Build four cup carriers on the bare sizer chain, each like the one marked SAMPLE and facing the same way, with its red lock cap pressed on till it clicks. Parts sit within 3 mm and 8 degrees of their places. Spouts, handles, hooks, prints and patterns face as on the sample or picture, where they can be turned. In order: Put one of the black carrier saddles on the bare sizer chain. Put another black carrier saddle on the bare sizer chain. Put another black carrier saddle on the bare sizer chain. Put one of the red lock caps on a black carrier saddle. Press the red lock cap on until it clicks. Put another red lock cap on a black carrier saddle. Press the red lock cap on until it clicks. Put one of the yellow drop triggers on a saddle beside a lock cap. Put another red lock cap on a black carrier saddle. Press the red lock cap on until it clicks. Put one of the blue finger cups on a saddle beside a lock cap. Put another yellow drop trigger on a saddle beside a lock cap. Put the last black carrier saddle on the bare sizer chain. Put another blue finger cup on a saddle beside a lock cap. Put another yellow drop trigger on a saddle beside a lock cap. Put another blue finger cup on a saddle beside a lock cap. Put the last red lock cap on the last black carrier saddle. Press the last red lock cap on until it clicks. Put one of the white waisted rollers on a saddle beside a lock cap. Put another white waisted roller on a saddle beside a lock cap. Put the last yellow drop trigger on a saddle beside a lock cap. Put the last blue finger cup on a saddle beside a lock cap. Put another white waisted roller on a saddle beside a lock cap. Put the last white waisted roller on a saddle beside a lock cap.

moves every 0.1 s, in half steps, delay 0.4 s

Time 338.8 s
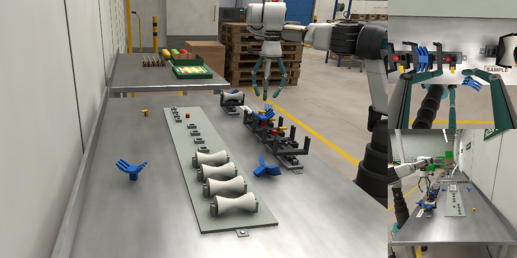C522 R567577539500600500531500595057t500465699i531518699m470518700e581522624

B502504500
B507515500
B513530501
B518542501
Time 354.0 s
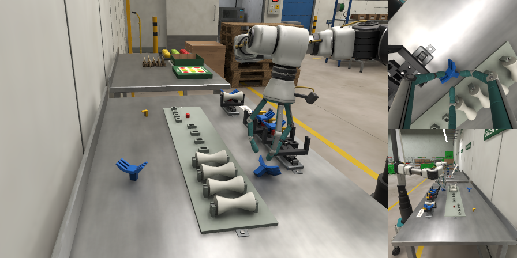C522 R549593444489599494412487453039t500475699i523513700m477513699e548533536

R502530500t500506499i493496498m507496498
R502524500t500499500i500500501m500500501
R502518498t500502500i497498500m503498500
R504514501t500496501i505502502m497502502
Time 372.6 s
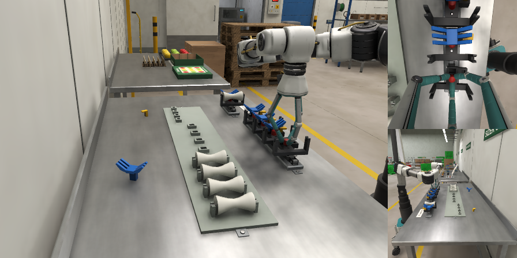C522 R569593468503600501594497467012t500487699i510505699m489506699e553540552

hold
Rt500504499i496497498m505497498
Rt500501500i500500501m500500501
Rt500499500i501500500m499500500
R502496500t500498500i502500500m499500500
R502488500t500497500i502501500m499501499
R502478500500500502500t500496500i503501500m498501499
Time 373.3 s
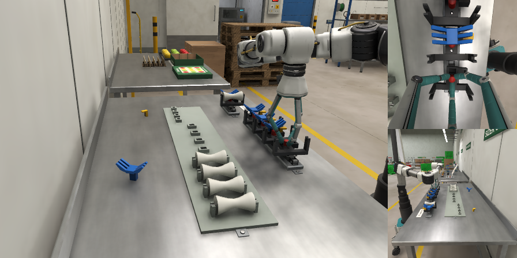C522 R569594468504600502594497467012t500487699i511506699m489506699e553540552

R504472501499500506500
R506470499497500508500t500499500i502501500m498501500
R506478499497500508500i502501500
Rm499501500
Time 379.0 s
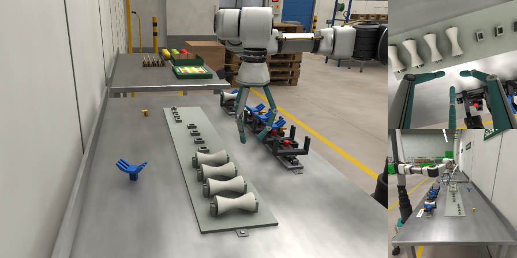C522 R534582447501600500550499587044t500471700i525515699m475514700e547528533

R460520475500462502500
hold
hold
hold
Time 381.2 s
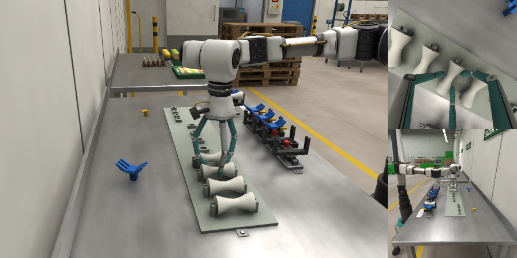C522 R514600435500600500481500598044t500471700i525515699m475514700e547533518

Rt500508497i495495497m505495497
Rt500513496i492494495m508494495
hold
R504486501t500512497i493493497m507493497
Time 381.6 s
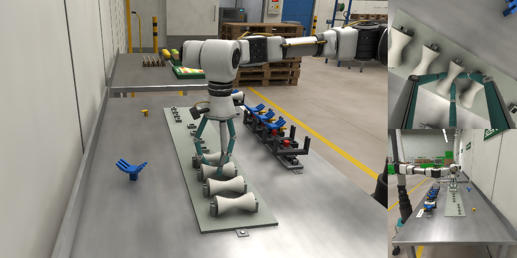C522 R514600435500600500481500598027t500478700i515511700m485511700e547533518

R504466501
R509444508
R517426521
R535422545
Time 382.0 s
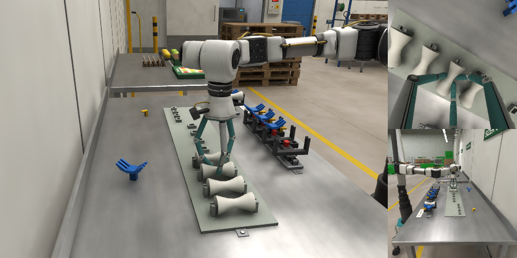C522 R514600435500600500481500598019t500480699i510510697m490509698e547533518

R553424570504502501500
R567432593506502501500
R577438607508500501500
R580442611508500501500e514476608
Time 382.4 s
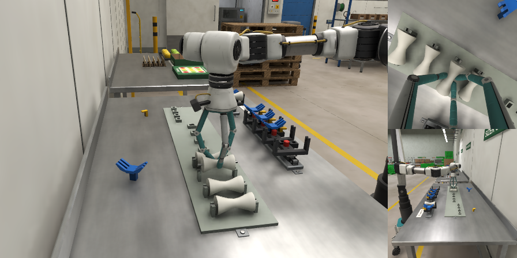C522 R515594436500600500481500598017t500480699i508509697m492509697e547531519

R584446614508500499500e518462605
R586452614510500500500e524464608
R585456616510500500500e530460607
R587466617510500500500e536466608
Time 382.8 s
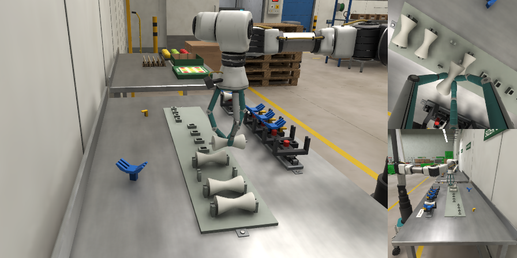C522 R523583449499600502482498598015t500480699i507509697m494509697e547527532

R589476619510500500500e541476605
R591488619510500500500e545492603
R589498619510500500500e550502606
R587508617510500500500e555510605
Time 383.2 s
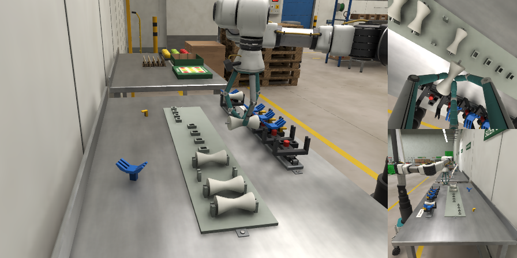C522 R536575467498600506481494598015t500480699i507509697m494509697e551521548

R584516614508500499500e561514602
R572524598506500499500e559518590
R555532570504500499500e550512572
R535532543e535510545
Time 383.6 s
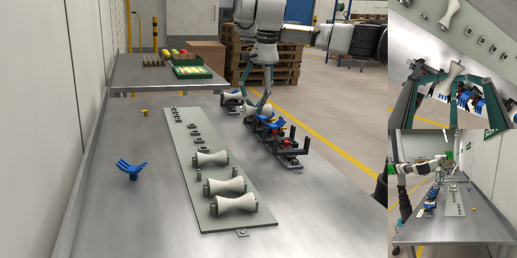C522 R549573486497599511481489598015t500480699i507509697m494509697e557518565

hold
hold
hold
hold
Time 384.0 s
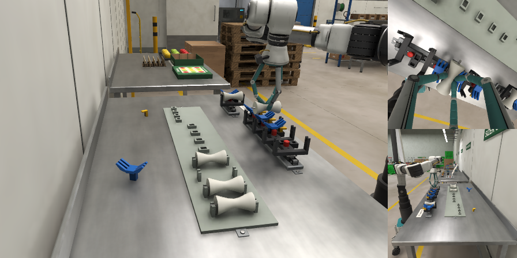C522 R560576502497599514481485597015t500480699i507509697m494509697e566520579

hold
R503496496500502500500
R503498494
R503502494
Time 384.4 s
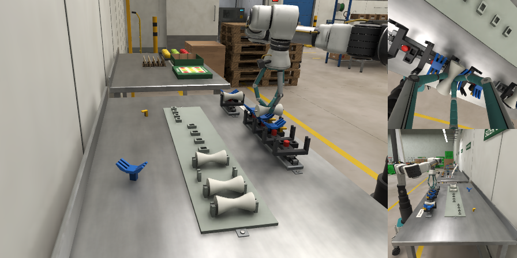C522 R562579505498599515481485597015t500480699i507509697m494509697e568521581

R503508496
R502514498
R502520498
R502524498
R504526499
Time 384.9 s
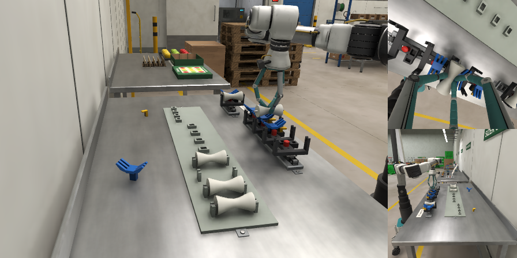C522 R562580504498599515482485597015t500480699i507509697m494509697e567521581

R504524501
R504522501
R502520500
R504518499
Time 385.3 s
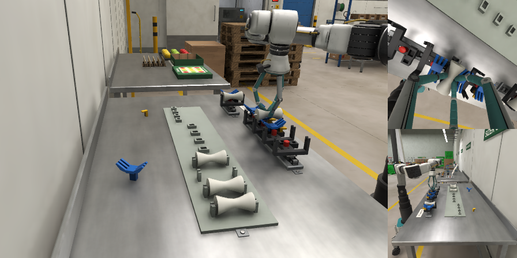C522 R562583504498599515482485597015t500480699i507509697m494509697e567522581

hold
hold
hold
hold
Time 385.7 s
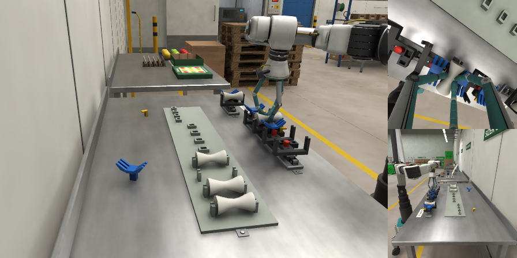C522 R562587505498599515482485597015t500480699i507509697m494509697e568523581

R502498500
R502498500502498500500t500507498i502496500m498496500
Rt500500499i509500502m491500502
R502494498500500500500t500496501i513503503m486503503
R502478498t500496501i514503503m485503503
R501460496t500496501i512503502m488503502
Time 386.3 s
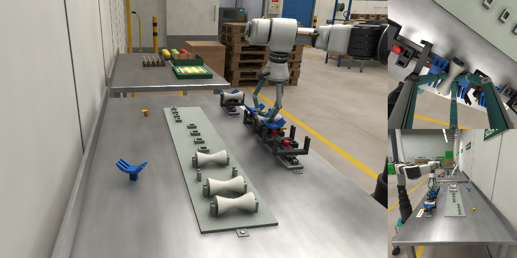C522 R562588504498599515482485597015t500480699i507509697m494509697e568523581

R494442489t500498500m493502501
R482434477t500500499i501501500m499501500
R455444454498500500500i498500499m502500499
R433460431496500499500t500501500m503499499
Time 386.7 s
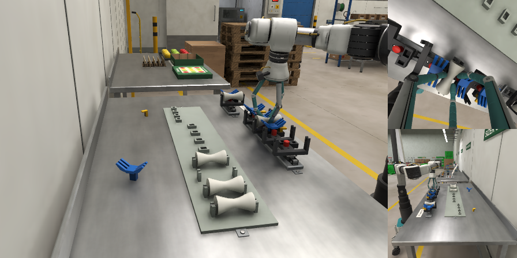C522 R562588505498599515482484597031t500476700i518511699m482511699e568523581

R414478414494500499500i498499500e456490429
R405492404492500499500e456494427
R402504402490500500500e460494426
R402512402490500500500
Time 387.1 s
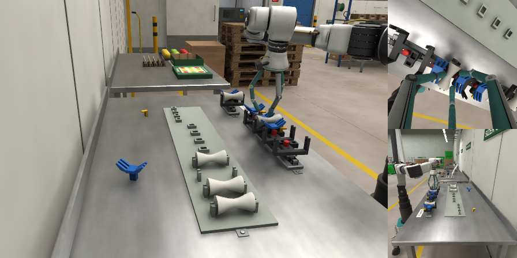C522 R559579502498599515482485597039t500476699i523513700m477513700e565521578

R400520401488500500500
R401528403487500502500
R401534403487500502500
R403538404489500502500
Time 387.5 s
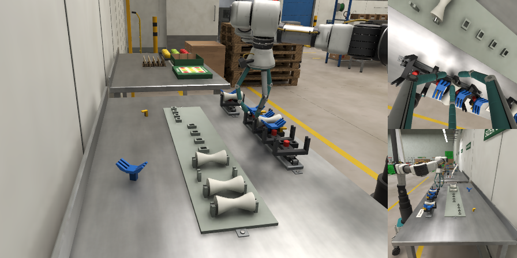C522 R545577488500599511482489598036t500476700i521512700m479512699e558520566

R407542407490500500500
R412542411492500501500
R428538426
R447530446495500503500
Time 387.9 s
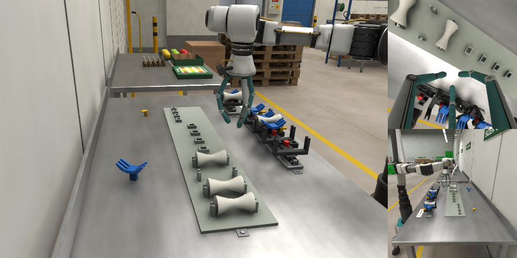C522 R529581472500600505482495598036t500476700i521512700m479512699e552521553

R469518468
hold
hold
hold
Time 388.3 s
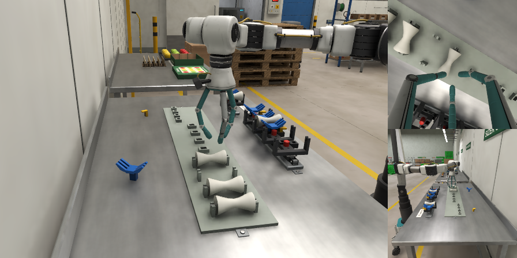C522 R515588458501600501482499598036t500476700i521512700m479512699e548524539

hold
hold
R504512499t500495500i504502500m496502500
R504524499
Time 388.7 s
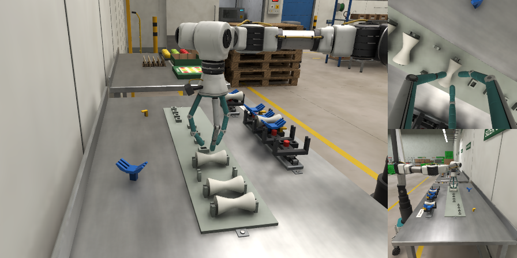C522 R510591454500600500482500598036t500476700i521512700m479512699e548525535

R504538499
R504540499
R504536499
R504528501
R504518501
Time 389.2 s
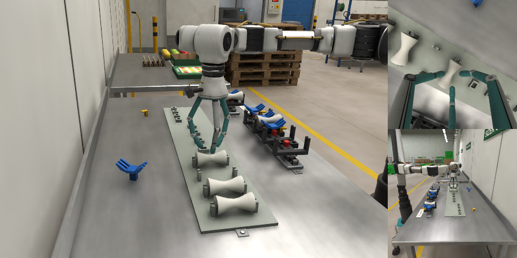C522 R510593454500600500482500598044t500471700i524514700m475514699e548526535

hold
hold
hold
hold
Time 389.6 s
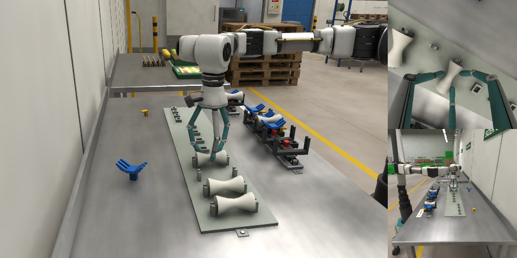C522 R511599454500600500482500598045t500471700i525514700m475514699e548528535

Rt500503500i497499500m502499500
Rt500509500i492496500m507496500
Rt500512500i489494500m510494500
Rt500512500i489494500m510494500
Rt500499500i491493500m511493500
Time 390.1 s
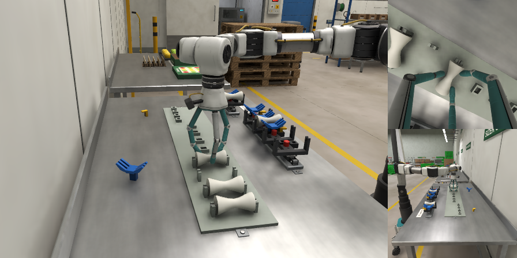C522 R511600454500600500482500598045t500471700i525514700m475514699e548529535

Rt500505498i497496498m503497498
Rt500510496i494494496m506495496
Rt500514496i492494495m506495496
R502492498
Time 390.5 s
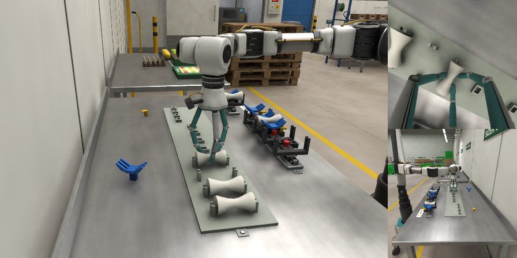C522 R511600454500600500482500598026t500479701i514511700m484511700e548529535

R502476498
R504454503
R513432517e501468516
R527418533502500500500
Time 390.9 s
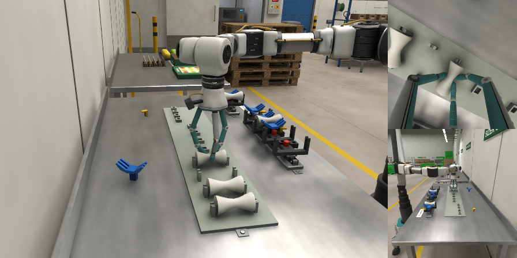C522 R511600454500600500482500598019t500479700i509509698m489509698e548529535

R546418563
R560424588504500501500
R573432606506500499500
R579438615508500499500
